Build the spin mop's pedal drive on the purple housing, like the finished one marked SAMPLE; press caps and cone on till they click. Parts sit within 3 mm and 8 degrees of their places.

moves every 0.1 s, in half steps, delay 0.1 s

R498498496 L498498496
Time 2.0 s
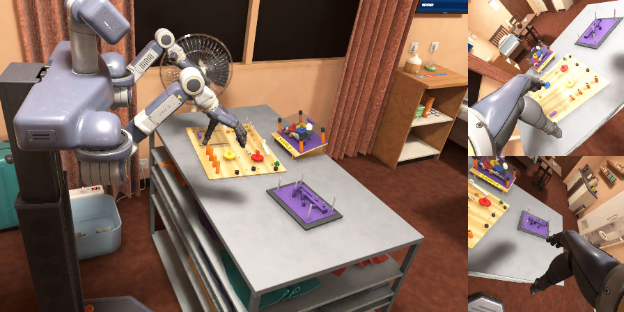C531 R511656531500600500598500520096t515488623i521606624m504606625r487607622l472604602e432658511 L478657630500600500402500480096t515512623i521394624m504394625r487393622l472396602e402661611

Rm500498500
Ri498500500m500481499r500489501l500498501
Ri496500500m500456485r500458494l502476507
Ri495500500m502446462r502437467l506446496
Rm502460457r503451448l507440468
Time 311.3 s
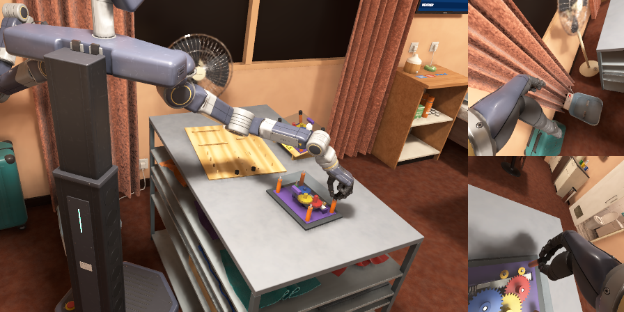C531 R619707541500600500600500494009t515532624i524555625m505557624r489543556l478542551e525661576 L321650664500600500472500404096t515512623i521394624m504394625r487393622l472396602e303654587

R499512498t501517494i498491496m500491496
R500514497t501514495i498492497m500493497
R500518497t501517495i498492497m500492497e501500502
R499522498t502520493i498491496m500492496
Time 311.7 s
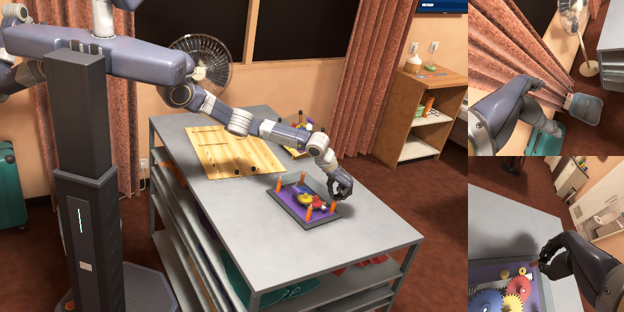C531 R619708541501600500600499493008t515532623i524555625m505556624r489543556l478541551e526661576 L321650664500600500472500404096t515512623i521394624m504394625r487393622l472396602e303654587

R499526498t502522492i497489496m500491496
R500530497
R503504498500500500500t503523492i497490496
R502504496500500503500
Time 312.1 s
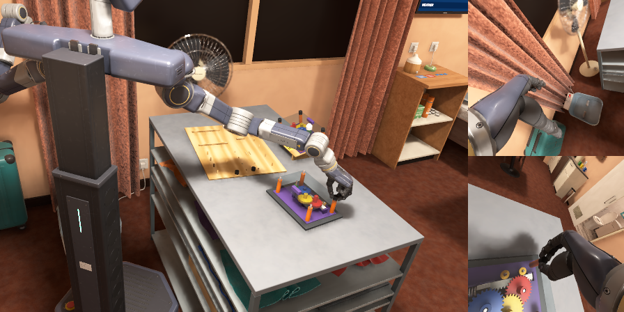C531 R619708541501600500600499493008t515533623i523555625m506556624r489543556l478541551e526661577 L320650664501600500472500404096t515512623i521394624m504394625r487393622l472396602e303654587

hold
hold
hold
hold
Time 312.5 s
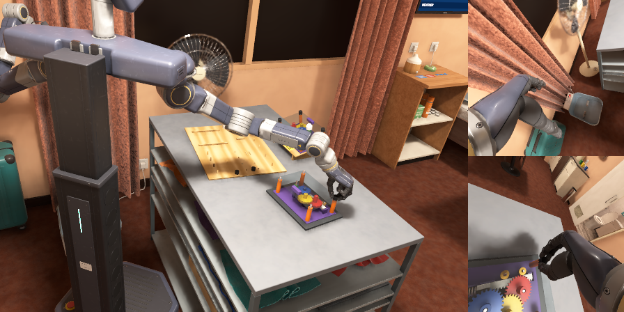C531 R619708541500600500600500493008t515532624i523555625m506556624r489543556l478541551e526661577 L321650664500600500472500404096t515512623i521394624m504394625r487393622l472396602e303654587

R498502497
R498500497
hold
hold
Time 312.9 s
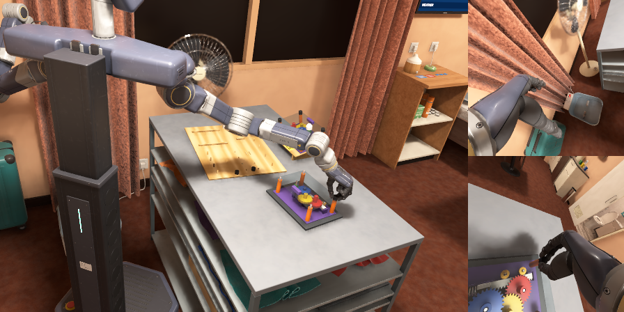C531 R619708541500600500600500493008t516533624i523555625m506556624r489543556l478541551e525661577 L321650664500600500472500404096t515512623i521394624m504394625r487393622l472396602e303654587

hold
Rt501512496i499494498m500495498
Rt500499500i500499500m500499500
Rt500498500i500501500m500501500
Rt500498500i500503500m500503500
Rt500497500i500504500m500504500
Rt500495500i500509500m500507500r500499502l500499501
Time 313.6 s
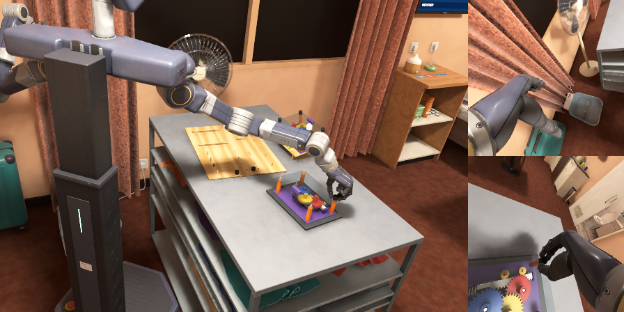C531 R619708541500600500600500493013t516530624i523558625m506559624r489543556l478541551e525661577 L321650664500600500472500404096t515512623i521394624m504394625r487393622l472396602e303654587

Rt500495500i500510500m500506500r501497503l501497503
Rt500495501i500509500m500504501r500498506l501498505
Rt499497501i500502500r500499504
Ri500499500m500501500l500500502
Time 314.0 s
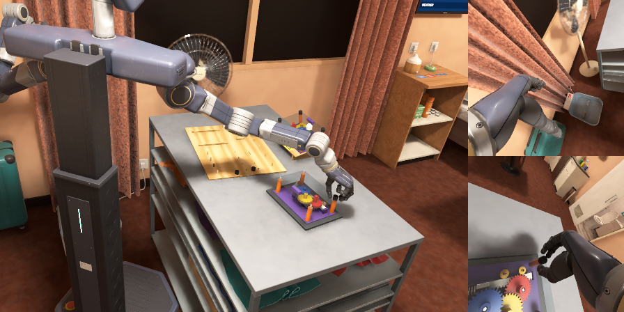C531 R619708540500600500600500493026t515526624i523568625m506565625r490540560l479539555e526661577 L321650664500600500472500404096t515512623i521394624m504394625r487393622l472396602e303654587

Rt499498500r500500502l500501503
Rl500500504
Rr500500502l501500502
Rt500499500r500500502l501500501
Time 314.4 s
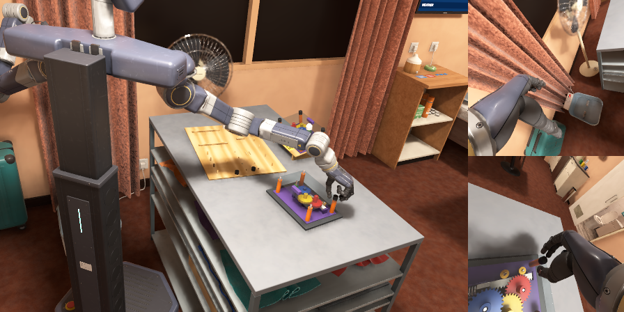C531 R619708541500600500600500493027t515525624i523567625m506566625r490540564l479539559e526661577 L321650664500600500472500404096t515512623i521394624m504394625r487393622l472396602e303654587

Rr500500502
R497482500t500497500i500501500m501502500r500500502l500500501
R492454506
R473448525500504500500t500501500
R446470547500512500500
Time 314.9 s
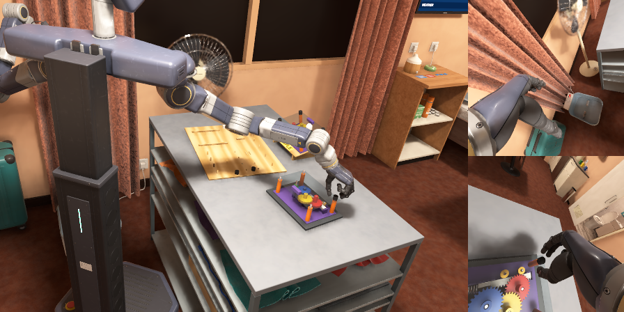C531 R616701543500600500600500492030t515523624i523568625m507568625r490540566l478539560e524660580 L321650663500600500472500404096t515512623i521394624m504394625r487393622l472396602e303654587

R426494564500516500500e427526566
R420506571501516502500e415528563
R420512571501516502500e409528552
R421514568501518502500e405528543
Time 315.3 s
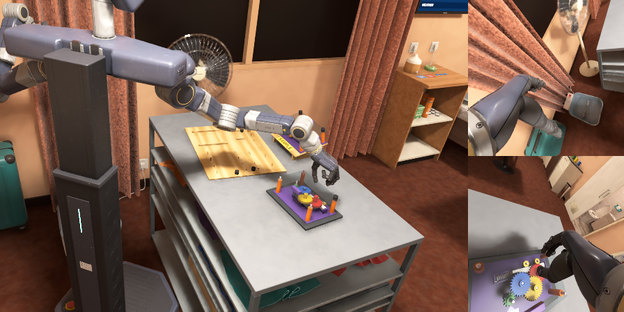C531 R602701556500600500598500482028t515525624i523568625m507568625r490540566l478539560e506666593 L321650664500600500472500404096t515512623i521394624m504394625r487393622l472396602e303654587

R421514568501518502500e404524535
R421514568500516503500e403520527
R422514570500516503500e405516520
R422514570501518502500e405514513
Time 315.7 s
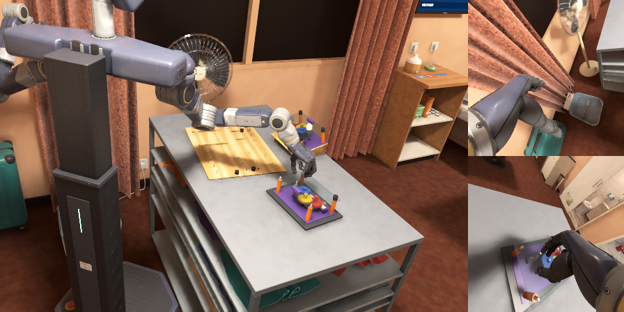C531 R585703571500600500595500470028t515525624i523568625m507568625r490540566l478539560e485671599 L321650664500600500472500404096t515512623i521394624m504394625r487393622l472396602e303654587

R422516570501518502500e409510507
R422514570498516501500e412506502
R422514570498516501500e419502498
R422514570501518502500
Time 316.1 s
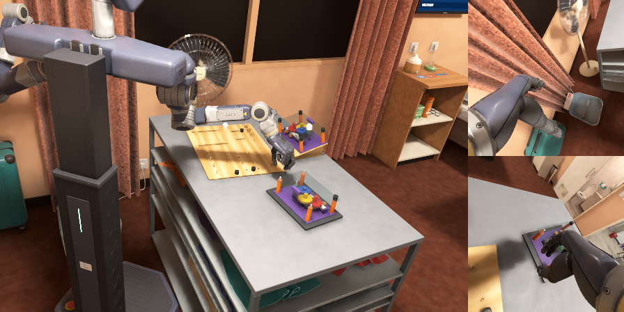C531 R568706587501600500591499458028t515525624i523568625m507568625r490540566l478539560e465673600 L321650664500600500472500404096t515512623i521394624m504394625r487393622l472396602e303654587

R424516568501518502500
R427520566500516503500
R443528551500512503500
R468536531
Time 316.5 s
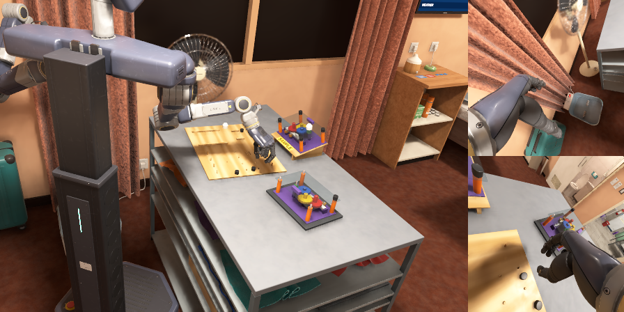C531 R551710602501600500585500447028t515525624i523568625m507568625r490540566l478539560e452673597 L321650664500600500472500404096t515512623i521394624m504394625r487393622l472396602e303654587

R488532511501502502500
R497516502
hold
hold
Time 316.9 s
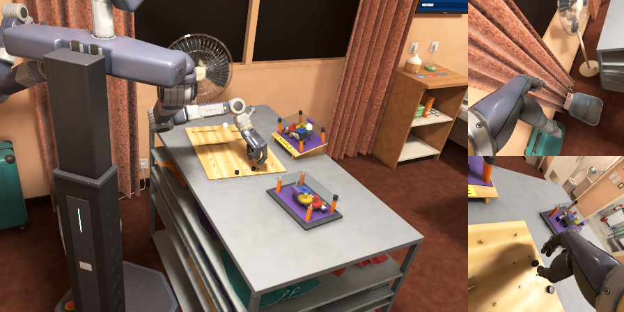C531 R548715605500600501584500445028t515525624i523568625m507568625r490540566l478539560e451674595 L321650664500600500472500404096t515512623i521394624m504394625r487393622l472396602e303654587

hold
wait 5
R503502498
hold
hold
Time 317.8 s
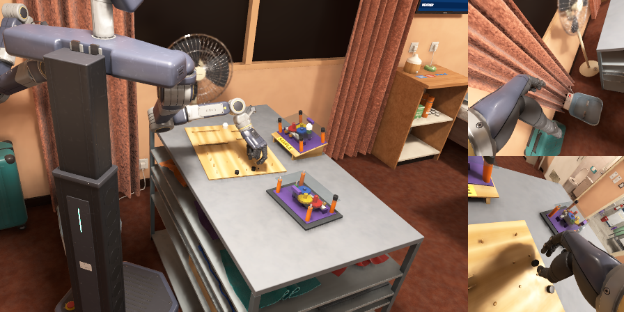C531 R549715605500600501584500445028t515525624i523568625m507568625r490540566l478539560e452674595 L321650664500600500472500404096t515512623i521394624m504394625r487393622l472396602e303654587

hold
R502522499500502500500e502500499
R501544502e501506492
R503546500e502510489
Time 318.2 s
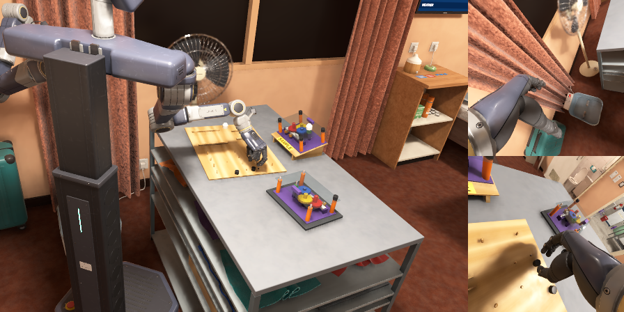C531 R549720605500600500583500444028t515525624i523568625m507568625r490540566l478539560e452675595 L321650664500600500472500404096t515512623i521394624m504394625r487393622l472396602e303654587

R502534499
R500518497500500500500
hold
hold
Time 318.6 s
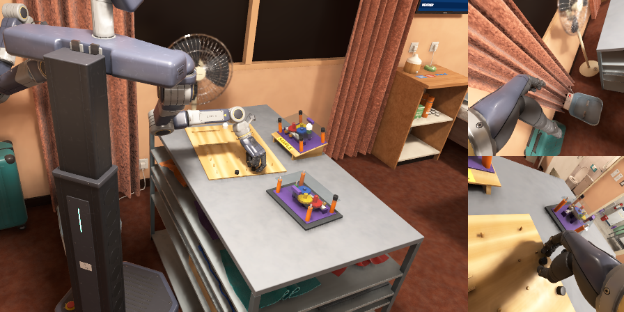C531 R549725605500600500583500444028t515525624i523568625m507568625r490540566l478539560e452676593 L321650664500600500472500404096t515512623i521394624m504394625r487393622l472396602e303654587

hold
Rt500505500i500496500m500496500
hold
Ri500496500m500496500
Rt500504500i500496500m500496500
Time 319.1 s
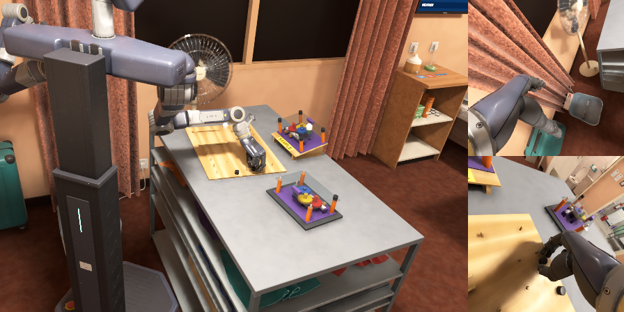C531 R549725605500600500583500444019t515529624i523564625m507564625r490540566l478539560e452676593 L321650664500600500472500404096t515512623i521394624m504394625r487393622l472396602e303654587

Ri500496500m500496500
Rt500504500i500496500m500496500
Rt500502500i500496500m500495500
Rt500499500i500496500m499501500
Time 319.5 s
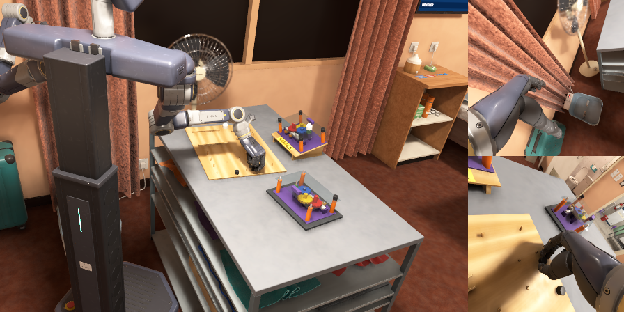C531 R549725605500600500583500444013t515532625i523559625m507560626r490540566l478539560e452676593 L321650664500600500472500404096t515512623i521394624m504394625r487393622l472396602e303654587

Ri500495500
Ri500495500
Rt500506499i500498499m500497499
Rt501513497i499497498m500493498r500500498l501500497
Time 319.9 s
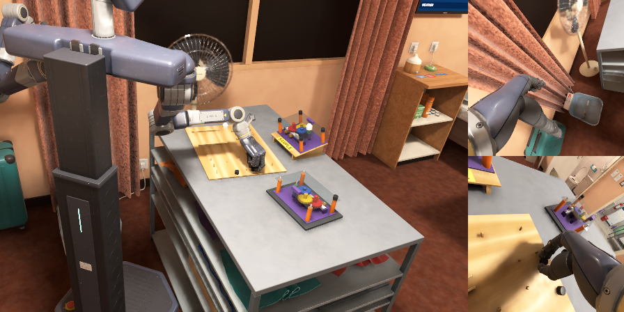C531 R549725605500600500583500444011t515531624i524554625m506561625r490540566l478539560e452676593 L321650664500600500472500404096t515512623i521394624m504394625r487393622l472396602e303654587

Rt501513496m500493498r500500497
Ri499497499m500493498r500500497
Rt500512496i499496498m500491496r500500497l501500497
Rt500513496i499495498m500489495r500500497
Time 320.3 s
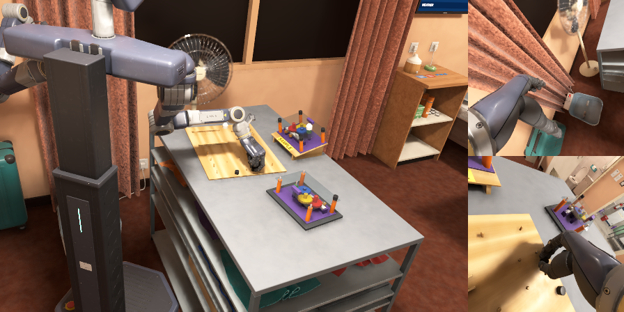C531 R549725605500600500583500444007t516536623i523553624m506561626r490540562l479539556e452676593 L321650664500600500472500404096t515512623i521394624m504394625r487393622l472396602e303654587

Rt500514495i499495498m499488495l500500498
Rr500501497l500500498
Rt499515495i500497499l500500498
Rt499507498i500499500m500494498r500500499l500500499
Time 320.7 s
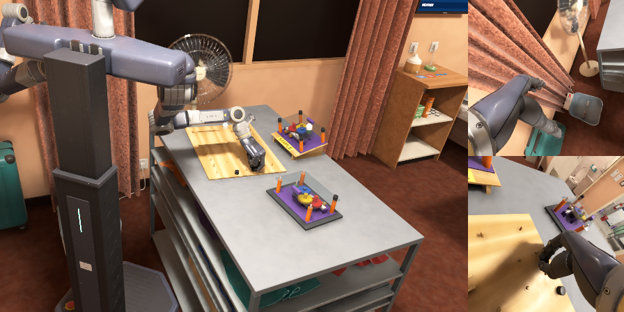C531 R549725605500600500583500444005t516536623i523551623m505560625r490541559l479539553e452676593 L321650664500600500472500404096t515512623i521394624m504394625r487393622l472396602e303654587

Rt500499500i500501500m501500500r500499502l500500501
Rt500498500i500502500m501501500
Rt500497500i500503500m501503500
Rt500497500i500504500m500504499
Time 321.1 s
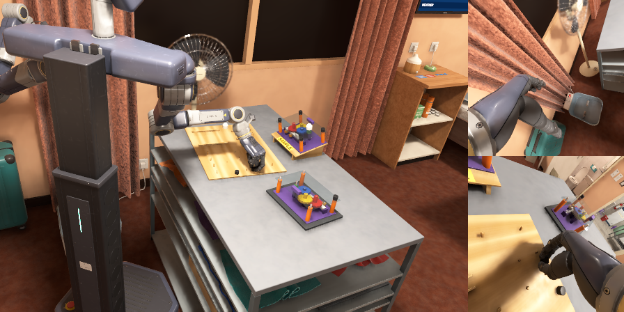C531 R549725605500600500583500444010t516533624i523554624m507563626r490540560l478539554e452676593 L321650664500600500472500404096t515512623i521394624m504394625r487393622l472396602e303654587

Rt500493500i500511501m500507499r500500501l501500502
Rt499494500i500511501m500505499r500500503l501500503
Ri501509501m500502500r500501504l500500504
Ri501505501l500500502
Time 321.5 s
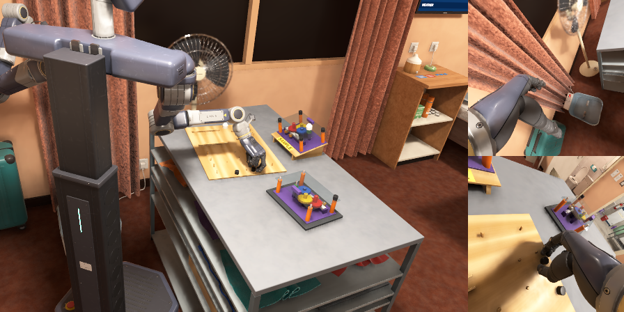C531 R549725605500600500583500444025t516527624i523565625m507569625r490540563l479539557e452676593 L321650664500600500472500404096t515512623i521394624m504394625r487393622l472396602e303654587

Rt499499501r500500502l500500502
Rr500500502
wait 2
R500478497
R500456497
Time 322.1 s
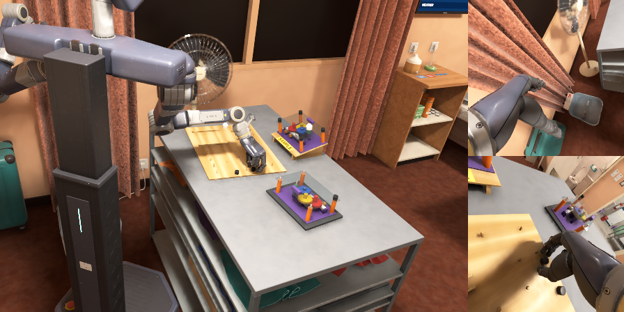C531 R549724605500600500583500444027t515526625i524568625m506568625r490540566l479539559e452676593 L321650664500600500472500404096t515512623i521394624m504394625r487393622l472396602e303654587

R502454499
R503464498
R503480498
R500494497
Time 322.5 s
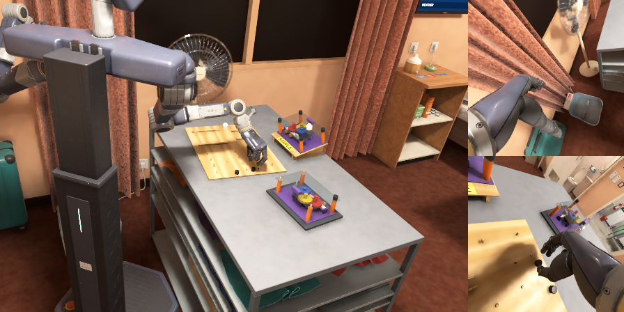C531 R549715605500600500583500444027t515526625i524568625m506568625r490540566l479539559e452674596 L321650664500600500472500404096t515512623i521394624m504394625r487393622l472396602e303654587

hold
hold
hold
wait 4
R501524494
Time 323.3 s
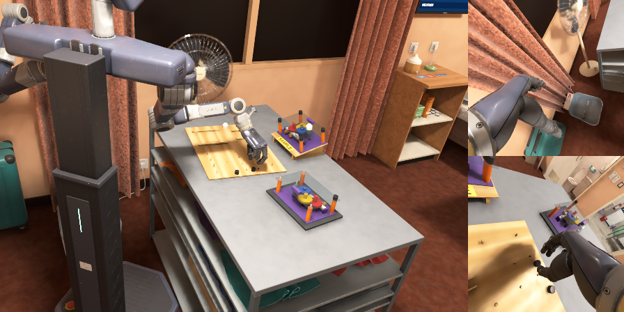C531 R549715605500600500583500444027t515526625i524568625m506568625r490540566l479539559e452674596 L321650664500600500472500404096t515512623i521394624m504394625r487393622l472396602e303654587

R500544490
R500546490
R501534494e500506493
R500518497
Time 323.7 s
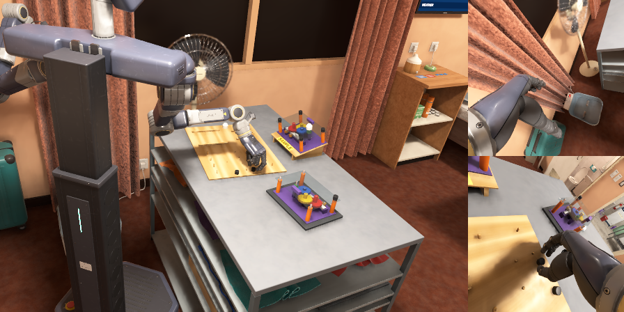C531 R548724604500600500583500444027t515526625i524568625m506568625r490540566l479539559e452676593 L321650664500600500472500404096t515512623i521394624m504394625r487393622l472396602e303654587

R500506500
hold
hold
Rt500506500i500496500m500496500
Ri500495500
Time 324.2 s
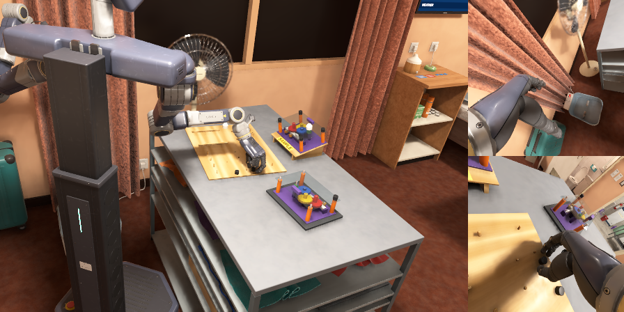C531 R548725604500600500583500445027t515526625i524568625m506568625r490540566l479539559e451676592 L321650664500600500472500404096t515512623i521394624m504394625r487393622l472396602e303654587

Rt500506500i500495500m500495500
Rt500506500i500495500m500495500
Rt500506500i500495500m500495500
Rt500504500i500494500m500498500
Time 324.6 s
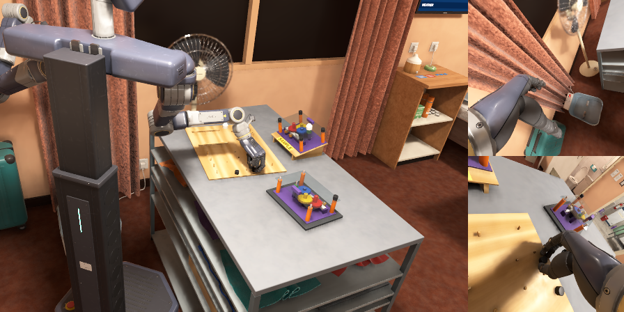C531 R548725604500600500583500444013t515533625i524561626m506562625r490540566l479539559e451676592 L321650664500600500472500404096t515512623i521394624m504394625r487393622l472396602e303654587

Rt500500499i500496500m500501500
Rt501512496i499496498m500495498r500500499l500500499
Rt502521492i498493497m499490496r500500497l500500497
Rt502517494i498495497m499491496l501500497
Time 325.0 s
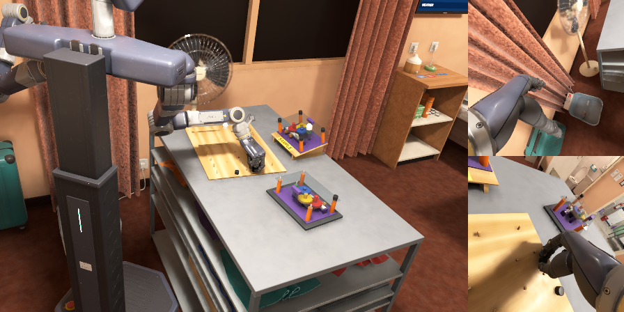C531 R548725604500600500583500444010t515535624i524558625m507562625r490540566l479539559e451676593 L321650664500600500472500404096t515512623i521394624m504394625r487393622l472396602e303654587

Rt501517494i498493497m499490496r500500497
Rt501517494i498492497r500500497l501501498
Rl500500498
Rr500500497l500500498
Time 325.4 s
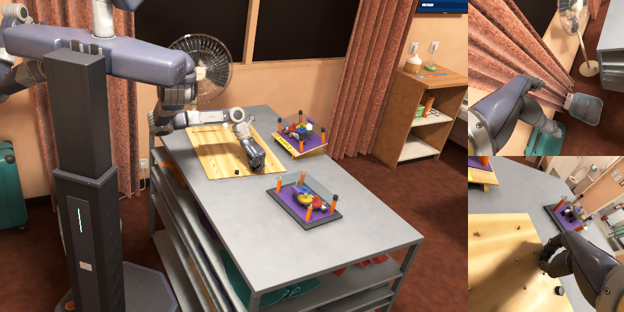C531 R548725604500600500583500444008t515537624i523558625m506562625r491540562l479540555e451676593 L321650664500600500472500404096t515512623i521394624m504394625r487393622l472396602e303654587

Rl500500498
R502494496r499500497l500501498
R506472495500498500500
R516450491500496500500
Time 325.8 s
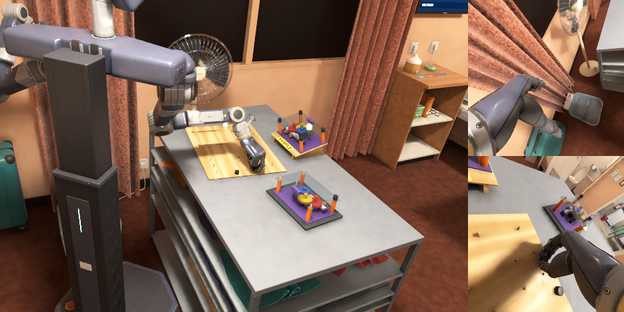C531 R549722603500600500583500445008t515537624i523558625m506562625r490540558l479540553e452676593 L321650664500600500472500404096t515512623i521394624m504394625r487393622l472396602e303654587

R539444479500488500500r500501498l500501498
R567448466500478500500
R582456457500474500500
R586462454500474500500t500518494m500489495r500502499e571486525
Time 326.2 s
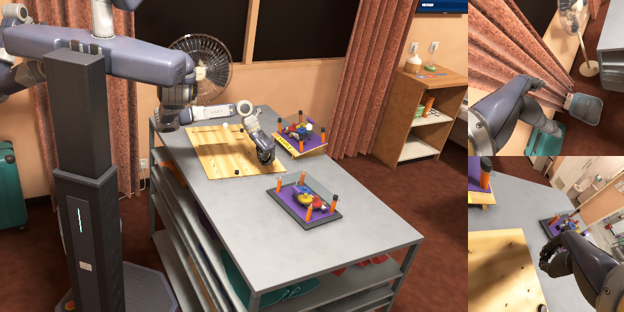C531 R561711597500600500590500457008t515537624i523558625m506562625r490541556l478541551e461674598 L321650664500600500472500404096t515512623i521394624m504394625r487393622l472396602e303654587

R586462454500472500500t501520492i499490496m500488494e577482523
R584462456500472500500t501523491i498489496m500486494e585482517
R585462457500472497500t502524490e589480509
R584464456500472497500e591476503
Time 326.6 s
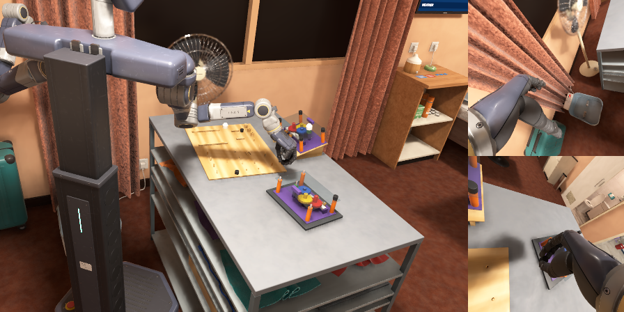C531 R580703588499600500597500476008t515537624i524557625m506562625r490543556l478541551e479669602 L321650664500600500472500404096t515512623i521394624m504394625r487393622l472396602e303654587

R581474458502474499500m499486493
R573488461500476500500
R548512474500484500500
R522530489
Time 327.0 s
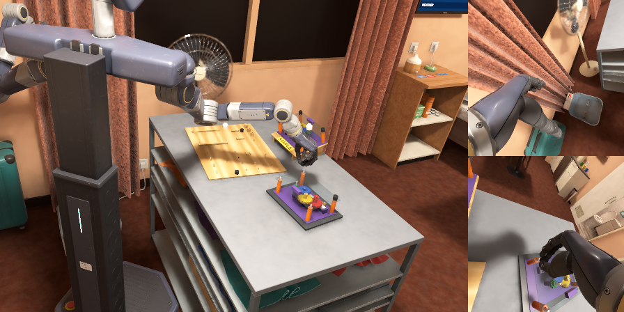C531 R595701580499600499600501493007t515537624i523557625m505561625r490543556l478541551e496666600 L321650663500600500472500404096t515512623i521394624m504394625r487393622l472396602e303654587

R503526498502498499500
Rt500516494i499493497m501489495
hold
Ri499493498
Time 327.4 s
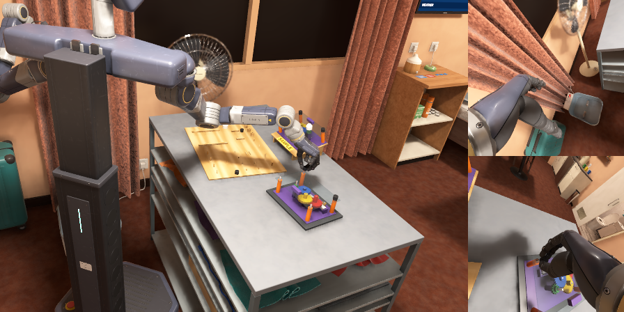C531 R595703580500600500600500494008t515536624i524557624m507561625r490543556l478541551e496667598 L321650664500600500472500404096t515512623i521394624m504394625r487393622l472396602e303654587

Ri499494498
hold
hold
hold
